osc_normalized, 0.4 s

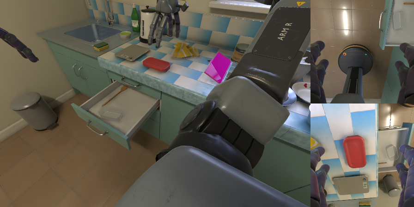R 429 -683 502, 6 2 -100, 8 100 2, 151, tips 22 -87 176, 22 87 176, -22 87 176, -22 -87 176. L 609 -98 568, 0 0 -100, 0 -100 0, 151, tips 22 88 176, 22 -88 176, -22 -88 176, -22 88 176. Camera 93 -69 748, 38 -59 -71, -84 -54 0

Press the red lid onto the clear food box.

[-0.070, -0.207, -0.223, 0.032, -0.003, -0.025, -1.00, 0.000, 0.000, 0.000, 0.000, 0.000, 0.000, 0.000, 0.000, 0.000, 0.000, 0.000, 0.000, 0.000, 0.000, 0.000, 0.000, 0.000, 0.000, -1.00, 0.000, 0.000, 0.000, 0.000, 0.000, 0.000, 0.000, 0.000, 0.000, 0.000, 0.000, 0.000]
